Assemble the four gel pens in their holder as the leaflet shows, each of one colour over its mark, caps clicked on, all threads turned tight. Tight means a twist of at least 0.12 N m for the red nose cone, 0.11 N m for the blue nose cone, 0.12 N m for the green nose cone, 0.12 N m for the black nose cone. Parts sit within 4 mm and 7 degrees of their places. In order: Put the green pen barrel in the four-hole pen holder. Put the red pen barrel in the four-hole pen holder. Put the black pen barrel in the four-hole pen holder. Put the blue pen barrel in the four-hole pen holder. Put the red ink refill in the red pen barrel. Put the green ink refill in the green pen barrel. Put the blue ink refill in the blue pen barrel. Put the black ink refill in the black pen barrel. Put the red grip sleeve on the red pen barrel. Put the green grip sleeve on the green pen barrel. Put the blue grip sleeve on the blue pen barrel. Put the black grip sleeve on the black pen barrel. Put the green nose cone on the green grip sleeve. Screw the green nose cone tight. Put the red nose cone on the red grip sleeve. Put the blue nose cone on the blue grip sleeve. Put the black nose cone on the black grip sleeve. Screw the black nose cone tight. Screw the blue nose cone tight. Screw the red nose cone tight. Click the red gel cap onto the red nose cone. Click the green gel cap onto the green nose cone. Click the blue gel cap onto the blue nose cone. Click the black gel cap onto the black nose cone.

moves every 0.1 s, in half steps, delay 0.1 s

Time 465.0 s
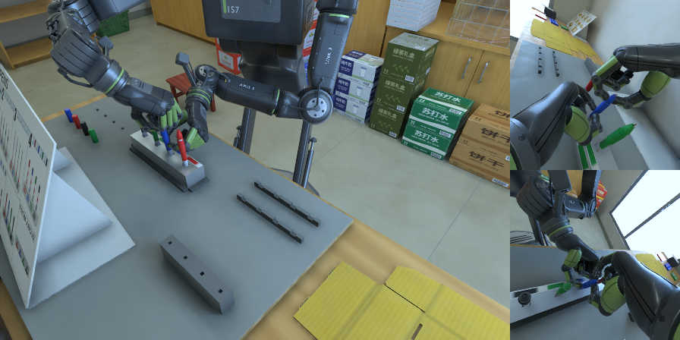C541 R445604403502600502600498500000t515534607i522555608m507544569r491540561l480539555e389560465 L445614403429538441436500577001t517465606i519444608m507455562r489457556l478459551e536618449

R500500502504596502500t504509495m500500497r499500497l500501498
R502500504502590502500
R502500504502586502500m500500497r500501498
R504500504502586502500t505509495m500501498l500501499e495516514
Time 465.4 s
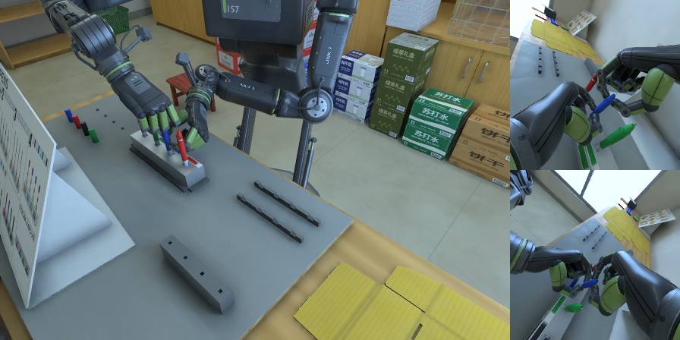C541 R445604403502600502582500442000t515534607i522555608m507544566r490540558l479540553e380557476 L445614403429538441436500577001t517465606i519444608m507455562r489457556l478459551e536617449

R504500504502586502500e506542502
R504500504502590502500m500501499r499501499
R504500502502594504500
R506500502502596504500r499502499l500501499
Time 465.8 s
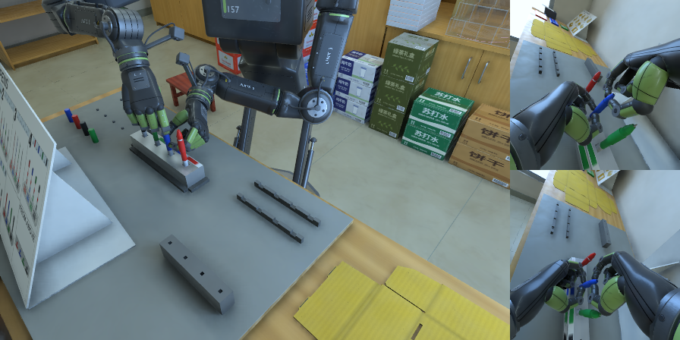C541 R444604403503600502532501405001t516534607i522555609m507545563r491541557l479541552e381561476 L445614403429539441436500577001t517465606i519444608m507455562r489457556l478459551e536617449

R506500502502596504500e545502437
R506500502502570502500
R504500502502532502500
hold
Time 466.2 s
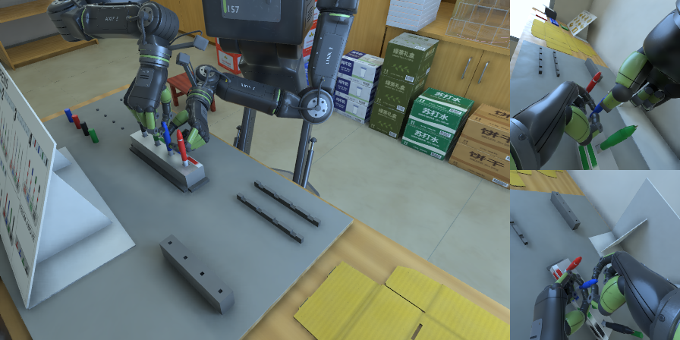C541 R444604403503600502466503406001t516534607i522555609m507545563r490543556l478542551e388562466 L446614403429539441436500577001t518465606i519444609m507455562r489457556l478459551e536617449

R502500502500500502500
R504500502
Rt505508496
Rt502504498i499496497
